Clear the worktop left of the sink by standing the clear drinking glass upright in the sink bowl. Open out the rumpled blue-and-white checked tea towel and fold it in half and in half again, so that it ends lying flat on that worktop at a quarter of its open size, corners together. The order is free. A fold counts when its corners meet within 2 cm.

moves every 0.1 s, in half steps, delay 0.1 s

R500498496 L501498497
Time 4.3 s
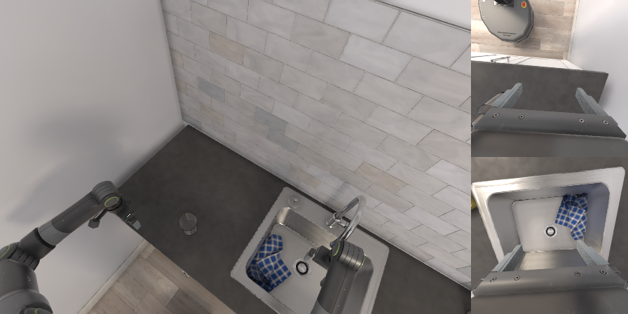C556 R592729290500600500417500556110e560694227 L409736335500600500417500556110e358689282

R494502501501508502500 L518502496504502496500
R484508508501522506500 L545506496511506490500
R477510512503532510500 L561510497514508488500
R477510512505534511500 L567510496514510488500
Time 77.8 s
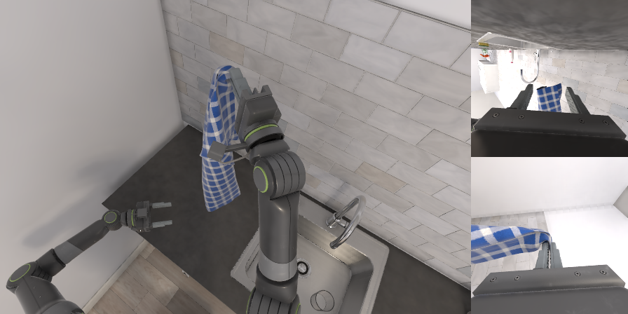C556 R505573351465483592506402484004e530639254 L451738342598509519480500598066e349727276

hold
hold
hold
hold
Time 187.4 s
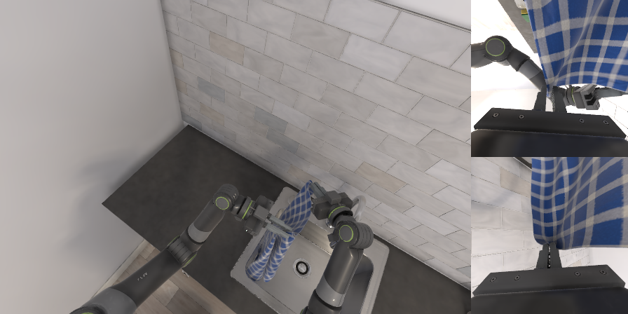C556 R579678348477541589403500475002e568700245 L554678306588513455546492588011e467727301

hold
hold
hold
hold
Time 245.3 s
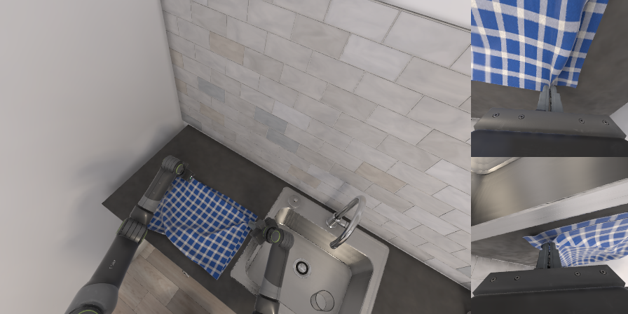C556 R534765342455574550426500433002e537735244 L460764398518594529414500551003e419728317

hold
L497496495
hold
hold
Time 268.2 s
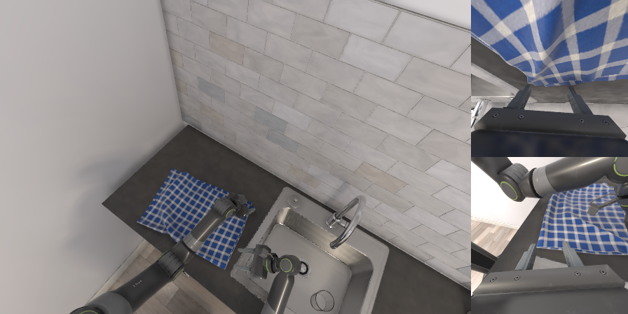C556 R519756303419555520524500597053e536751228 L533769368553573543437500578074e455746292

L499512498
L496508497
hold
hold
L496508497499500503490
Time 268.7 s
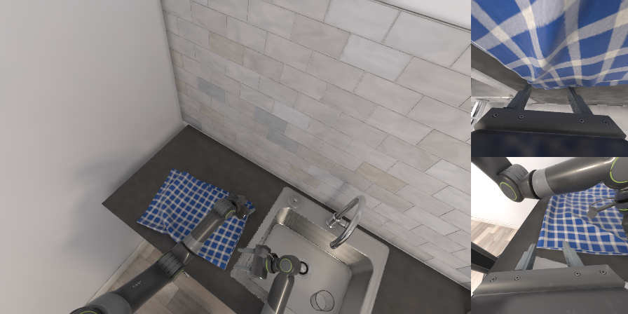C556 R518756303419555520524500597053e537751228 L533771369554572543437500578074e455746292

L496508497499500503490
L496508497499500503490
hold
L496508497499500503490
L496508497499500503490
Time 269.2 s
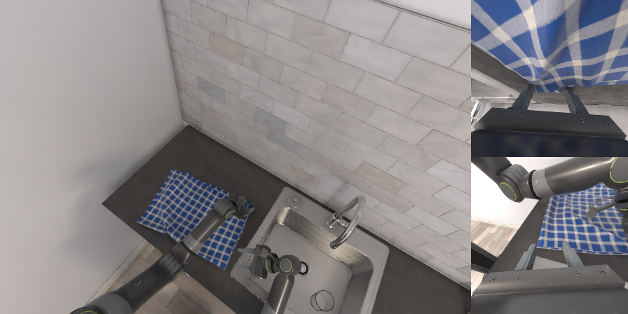C556 R519756303419555520524500597053e537751229 L533771368553572543437500578058e455746292

L496508497499500503493
hold
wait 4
L503508496
L508508494
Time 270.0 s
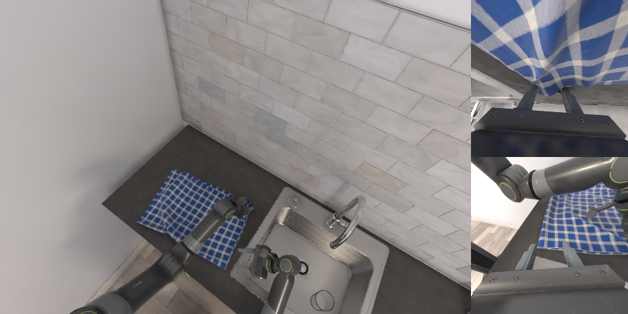C556 R519756303419555520524500597053e537751229 L533771368553573544437500578051e455746292

L513508491
L513508491
L507508492
L502504495
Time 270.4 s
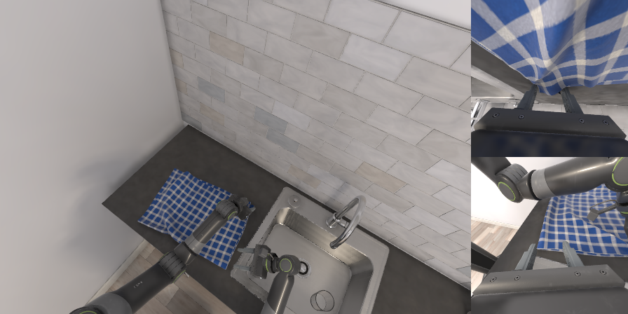C556 R518756303419555520524500597053e537751229 L535771368553573544437500577050e457745291

L500488496
L498470496498502501500
L496452496498510501500
L492448493499518503500
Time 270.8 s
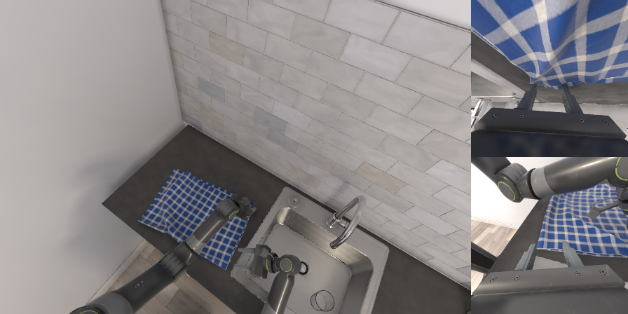C556 R519756304419555520524500597053e537751228 L536768367553573543437500578050e457745292

L493466495499514503500
hold
hold
hold
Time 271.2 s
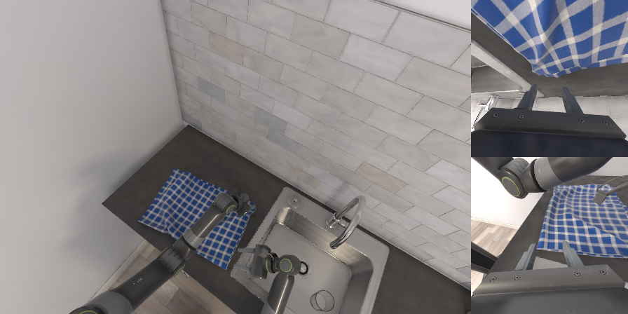C556 R518756303419555520524500597053e536751228 L534761367555574537444500583050e456743295

L500510496502502499507
L500522496502502499513
L500526496501504497500
L501524497501504497514
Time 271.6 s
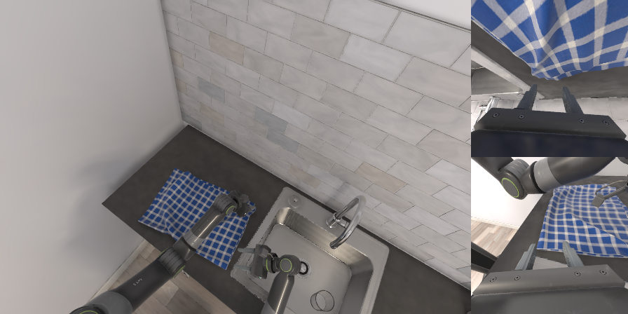C556 R518756303419555520524500597053e536751228 L535764367556574537445500584050e455743294

L499522498
L500518496
L500516496
L499516498
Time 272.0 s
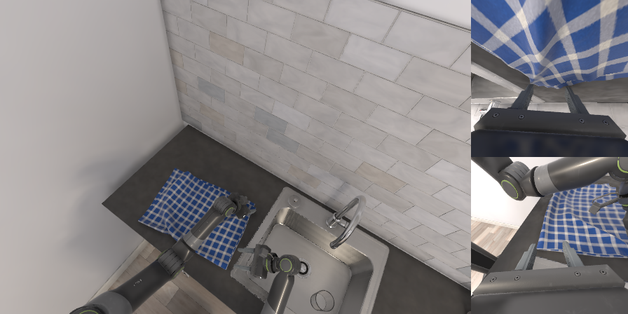C556 R519756303419555520524500597053e537751228 L535769366557573536447500585064e455745293

L499510498
hold
hold
L496506497501500502490
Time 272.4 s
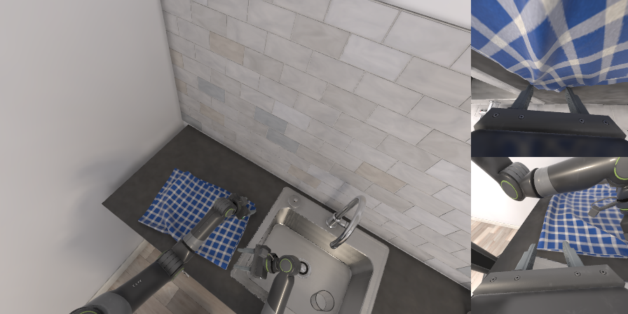C556 R518756303419555520524500597053e537751228 L535771366558573537447500584064e455745293

L496506497501500502490
L498506496499500503490
hold
hold
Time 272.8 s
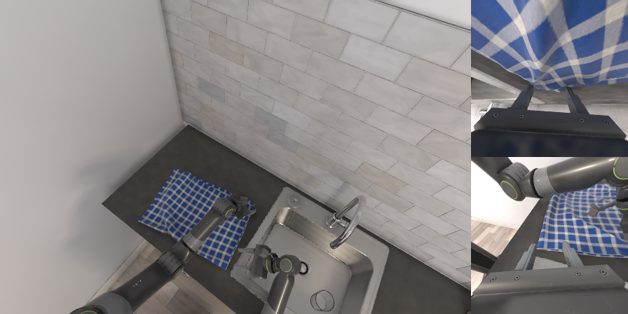C556 R519756303419555520524500597053e537751228 L535771366558573537447500584064e455745293

L497506499501500502490
L497506499500500500490
L496506497498500501490
L497506499499500503490
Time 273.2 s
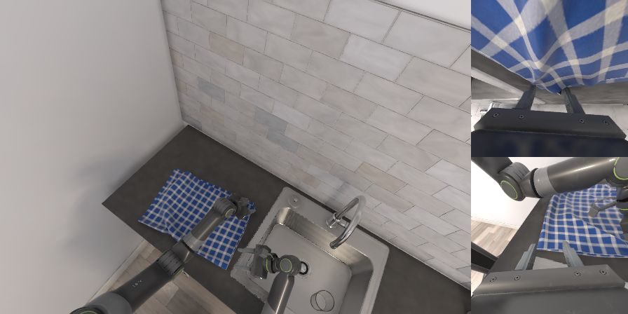C556 R519756303419555520524500597053e537751228 L535771366558573537447500585055e454745293

hold
L496506497501500502490
L496506497501500502490
L496506497499500503490
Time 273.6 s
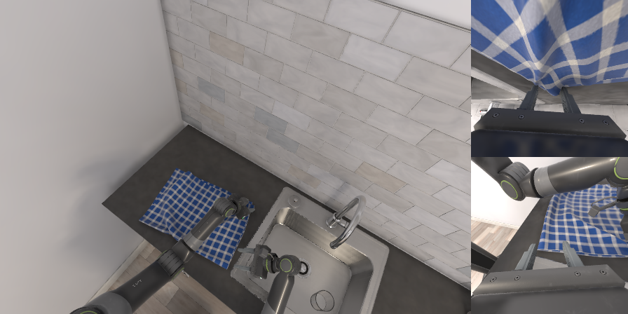C556 R519756303419555520524500597053e537751229 L535771366558573537447500585045e455745293

hold
hold
L497506499501500502496
hold
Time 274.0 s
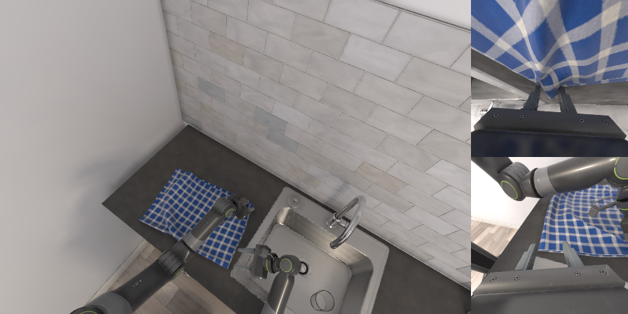C556 R519756303419555520524500597053e537751229 L535771366558573536447500585035e455745293

hold
hold
hold
L496506497498500501490
L496506497498500501490
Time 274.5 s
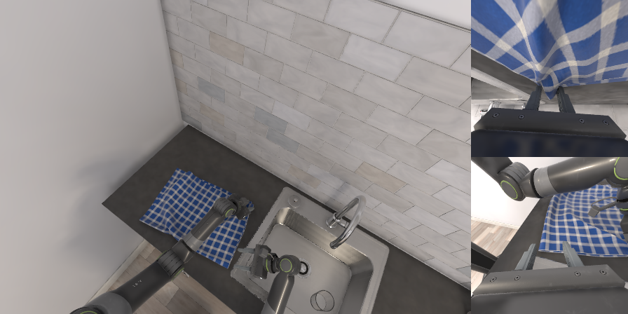C556 R518756303419555520524500597053e537751229 L535771366558573537447500585025e455745293

L496506500499500503490
L495506498501500502490
L496506497501500502490
hold
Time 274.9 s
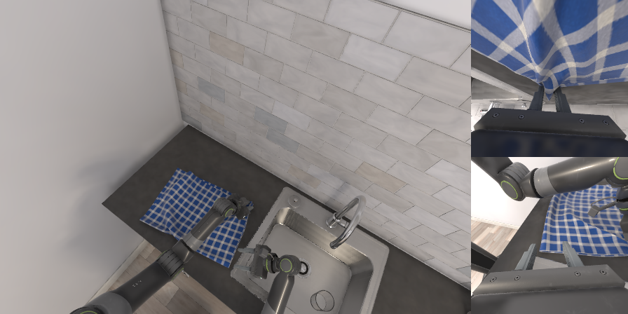C556 R519756303419555520524500597053e537751229 L535771366558572537447500585021e454745293

hold
L497506499498500501494
L497506499498500501494
hold
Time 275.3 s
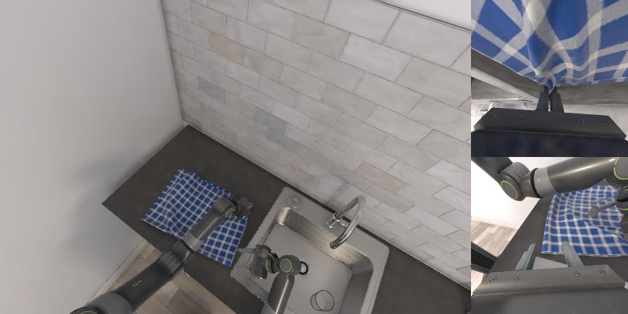C556 R519756303419555520524500597053e537751229 L535770366559573536447500585004e454745293

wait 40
L496502497
L496492497
L497480499
L499472498
L498478496
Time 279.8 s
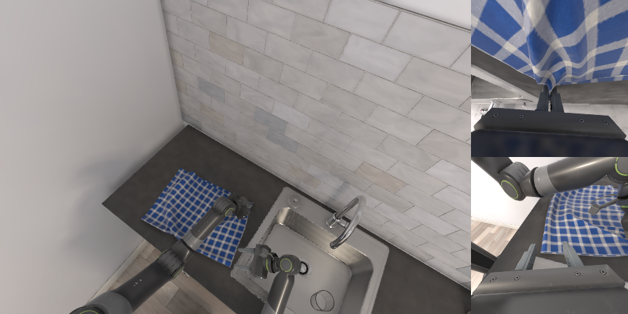C556 R519756304419555520524500597053e537751229 L535769367558573536447500585004e454745293

L498488496
hold
hold
L499512498
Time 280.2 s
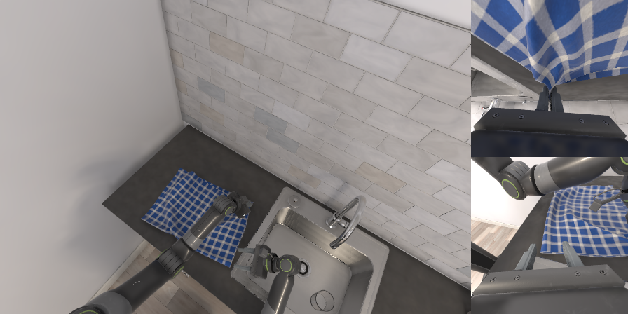C556 R518756303419555520524500597053e537751228 L535766366558573536447500585004e455744294

L499522498500500500524
L500516496
hold
L499500498
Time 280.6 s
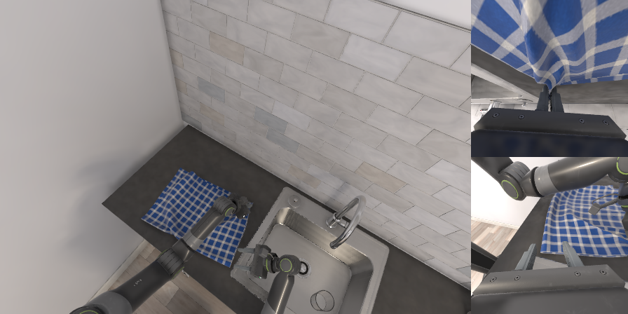C556 R519756303419555520524500597053e537751228 L535769366558573536447500585004e454745293

hold
hold
L498498496500500500527
hold
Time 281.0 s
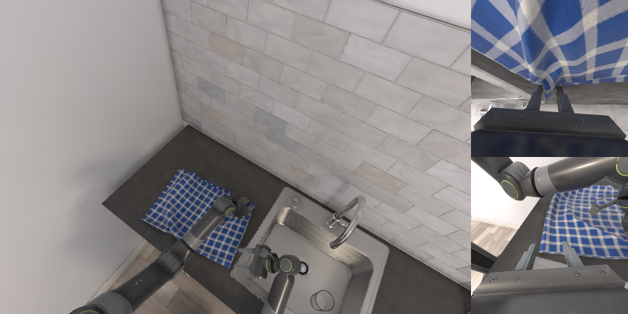C556 R519756303419555520524500597053e537751228 L535770367558573536447500585028e454745293

hold
hold
L499496498500500500506
hold
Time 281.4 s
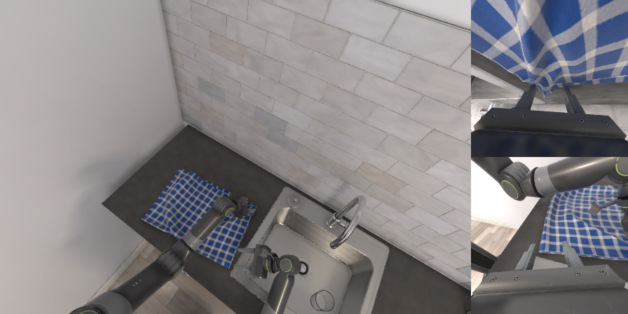C556 R519756303419555520524500597053e537751228 L535770366558573536447500585055e454745293

L499494498
L498486496
L498476496
L495462498
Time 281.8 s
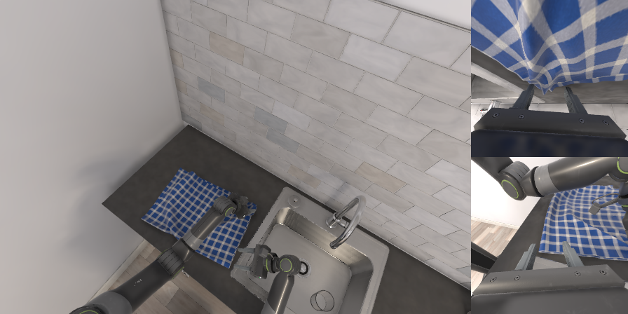C556 R519756303419555520524500597053e537751228 L535768366558573536447500585061e454745294

L491454500500498500500
L485462505499490503500
L481476512497482504504
L480486514496474504500
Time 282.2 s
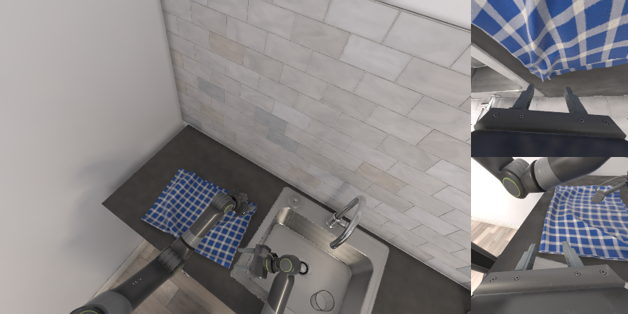C556 R518756303419555520524500597053e537751228 L533760368555574538443500582061e455743296

L480494514494468505506
L480498514494466505500
L478498515494466505503
L477500516494468505500
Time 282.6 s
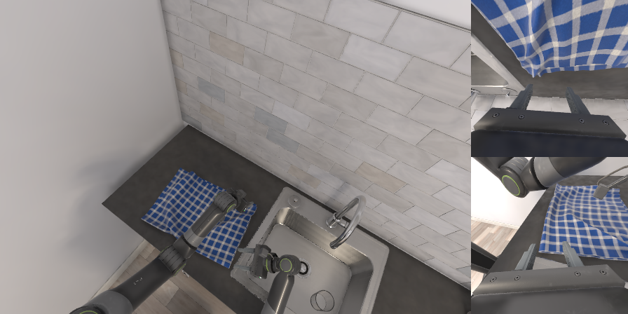C556 R519756303419555520524500597053e537751228 L529759371544577545427502568067e457741296

L477500516494468505500
L476500514492466506500
L478498513492466506505
L478500513494468505500
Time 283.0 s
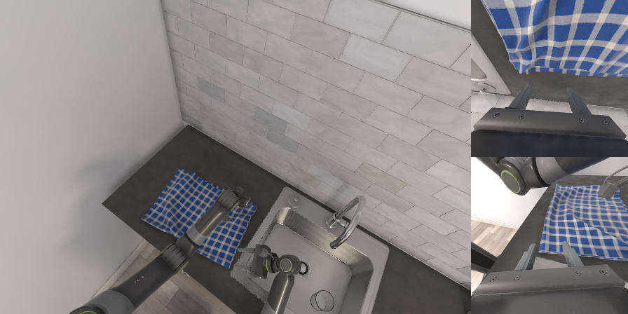C556 R519756303419555520524500597053e536751228 L524759375528582550412502547070e459738297

L478500513494470505500
L486498507497482504500
hold
L498498496500500500500
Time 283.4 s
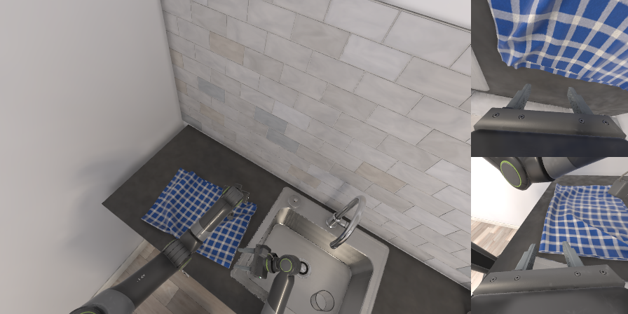C556 R519756303419555520524500597053e536751228 L520760378515585551404500528075e462734299

L498498496500500500500
L498500496500500500497
L496512493500498500500
L494524492501496502495
L491530491501494502500
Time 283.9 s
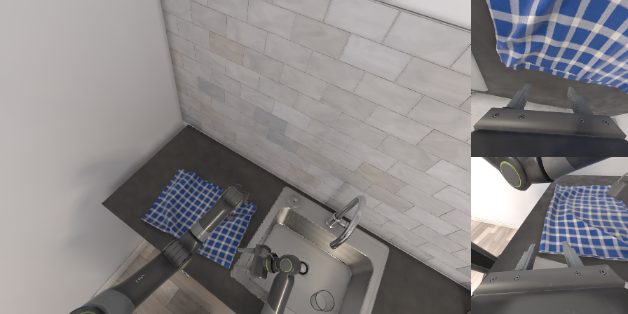C556 R519756303419555520524500597053e536751228 L519761378514585551404500527075e462734299

L491530491501494502500
L492526493
L495524494
L497522495
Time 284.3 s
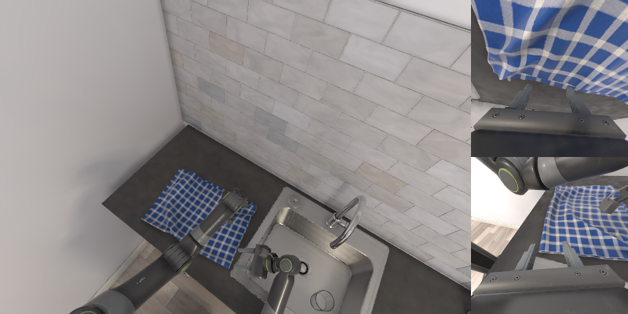C556 R519756303419555520524500597053e536751228 L518768376511585552403498523070e461737296

L498516496
L499508498
L498506496498498501504
hold
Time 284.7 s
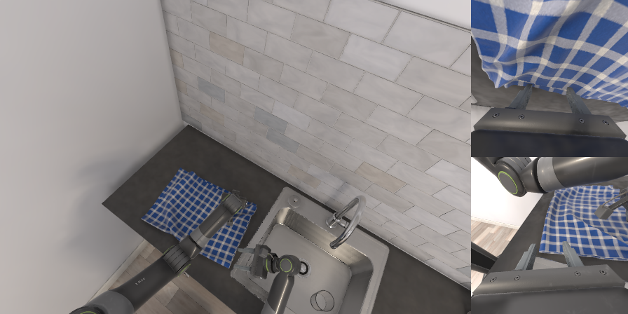C556 R518756303419555520524500597053e536751228 L518771376511584552403499523070e461738295

hold
hold
hold
hold
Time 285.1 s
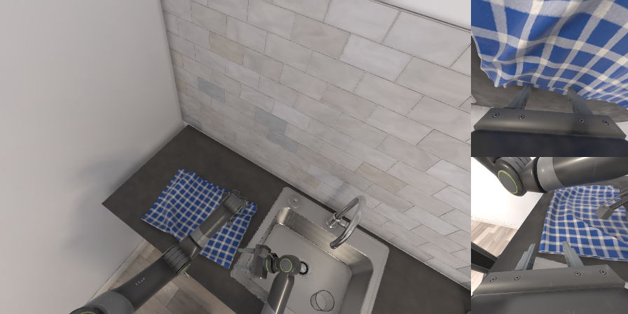C556 R518756303419555520524500597053e537751229 L518771376511585552403499523074e461738296

L497506499501502502505
L497506499501504502500
L496506500498506501505
L494506501498508501500
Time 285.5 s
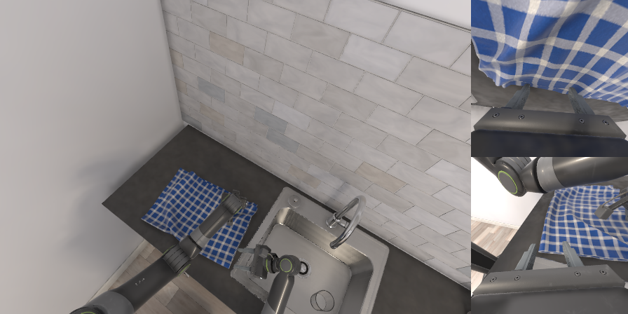C556 R519756303419555520524500597053e537751228 L518771376512584553403499524078e461738296

L492506502499508503505
L490506503499506503500
L492506502499506503500
L491506500499506503500
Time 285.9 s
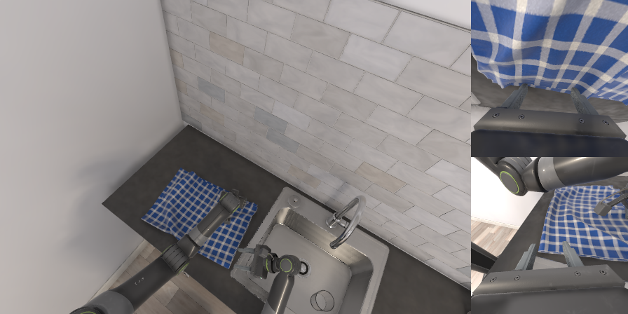C556 R519756303419555520524500597053e537751228 L517771377515585551404499529088e459739296

L491506500499506503500
L491506500
hold
hold
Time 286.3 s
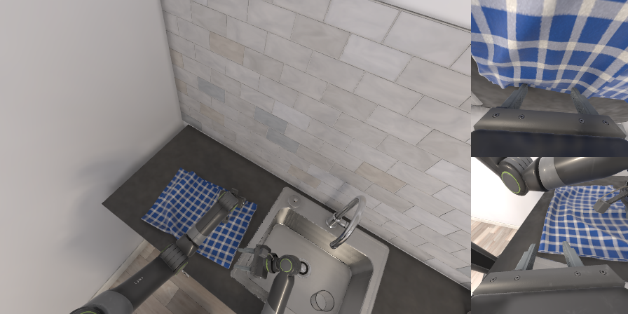C556 R519756303419555520524500597053e537751228 L516771378517585551406499533088e458739297

hold
L495492498
L496478497501502502500
L506464495504512498500
L516458488504520496496
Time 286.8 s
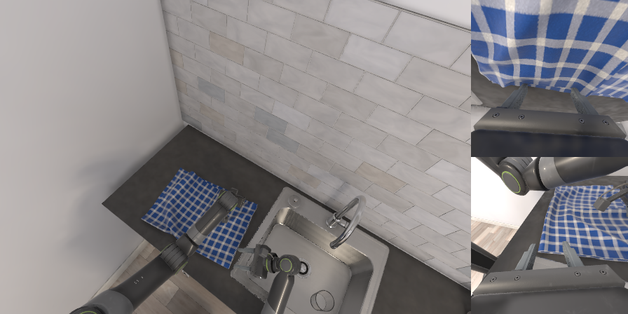C556 R519756304419555520524500597053e537751229 L516769378516585551406498533088e458739297

L524464481506528495500
L531472478508534494486
L534484474507534492500
L537494471505534493486
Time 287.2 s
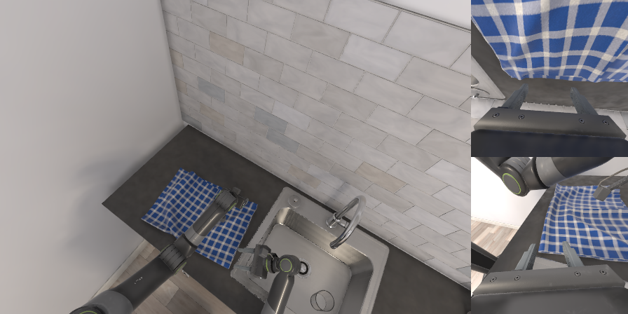C556 R518756303419555520524500597053e536751228 L521762374530581550415500552079e457741296

L539500470506536495500
L539498470508536494491
L538498468507536492500
L535498467505532493500
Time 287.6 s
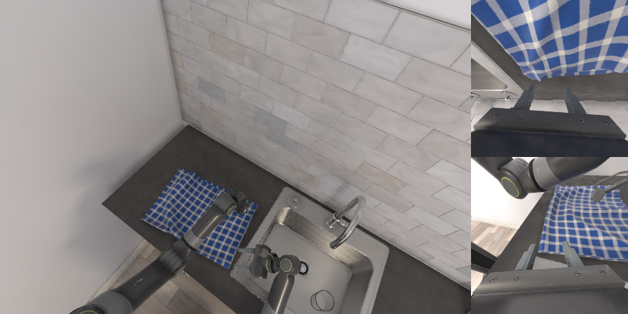C556 R519756303419555520524500597053e537751228 L531761368548577542434500575056e456743294

L521498479503520496500
hold
hold
hold
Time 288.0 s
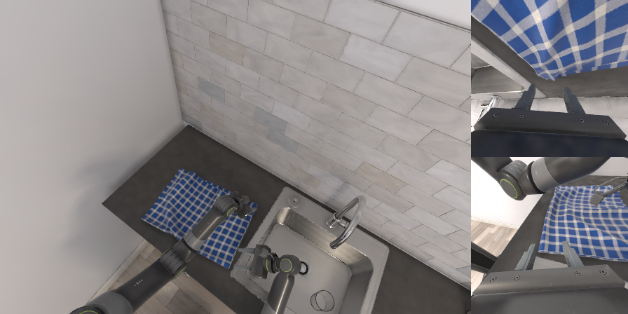C556 R519756303419555520524500597053e537751228 L535761364555575537444500583056e456744293

L496510493502506499497
L496520488502514499494
L494524487500516500500
L494524487500514500497
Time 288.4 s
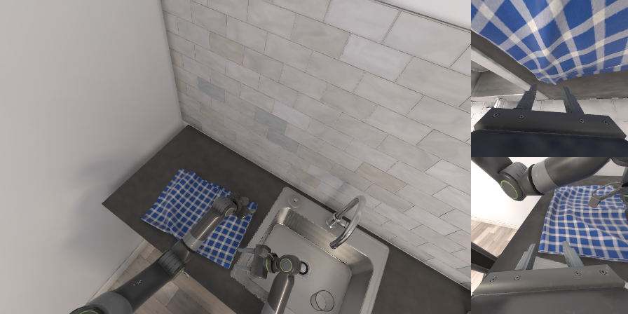C556 R519756303419555520524500597053e537751228 L535764363558574534450500587050e455745293

L496524488500510500500
L499520494500506500500
L500518496
L498516496
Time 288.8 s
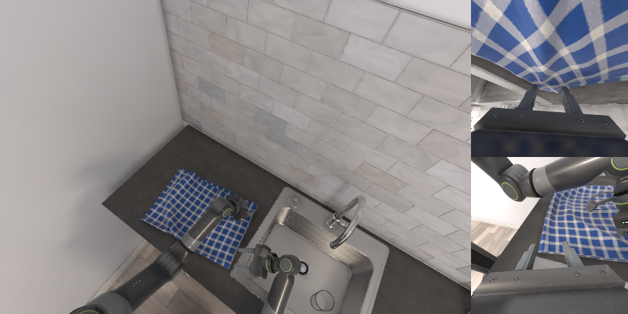C556 R518756303419555520524500597053e537751228 L534770362560574530456500590049e453746292

L498508496
hold
hold
L498508496498500501490
L498508496498500501490
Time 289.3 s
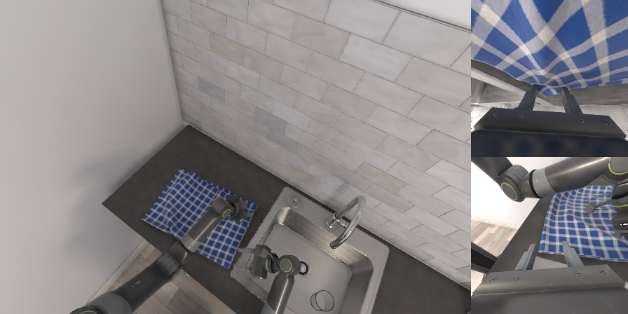C556 R518756303419555520524500597053e537751228 L534770362560574530456500590049e453747292

L498508496499500503490
hold
L498508496499500503490
L497508499499500503490
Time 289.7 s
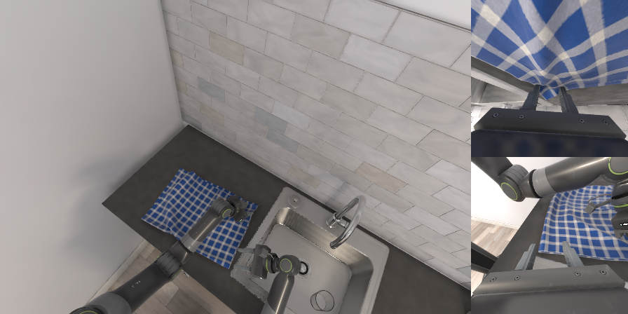C556 R518756303419555520524500597053e537751228 L534770362561574530456500590039e453747292

L497508499499500503490
L497508499498500501490
hold
L496508497499500503490
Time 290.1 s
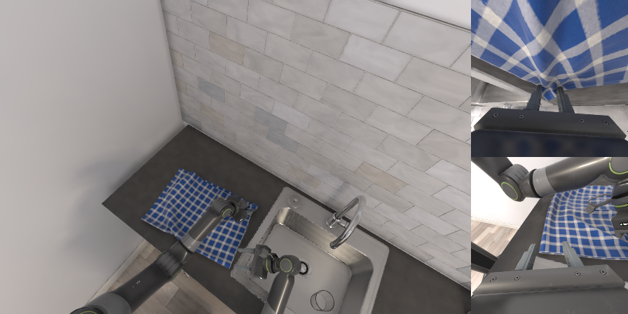C556 R519756303419555520524500597053e537751229 L534770362561574529456500590029e453747292

L496508497499500503490
L497508499499500503490
hold
L496508497501498502490
L496508497501498502490
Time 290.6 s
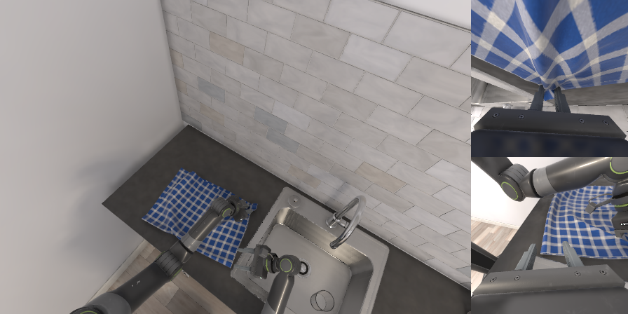C556 R518756303419555520524500597053e537751229 L534770362561574529457500590020e453746293

L498508496498500501492
L497508499498500501495
L497508499
hold
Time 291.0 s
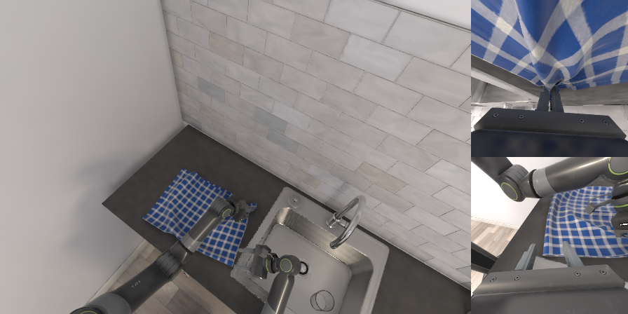C556 R518756303419555520524500597053e537751229 L534770362561574530456500590004e453747292

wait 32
L497500499
L499494498
L500486500
L500480500
